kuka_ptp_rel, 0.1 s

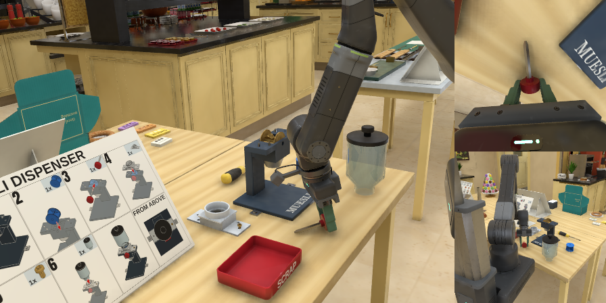R joints -23 56 103 -3 34 -4, 423 75 783, -20 -11 -97, 49 -87 0, 38. Torso joints 490. Base. Camera 281 1008 1325, 35 -86 -36, -93 -36 -6

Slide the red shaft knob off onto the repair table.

GRIP(55.3)
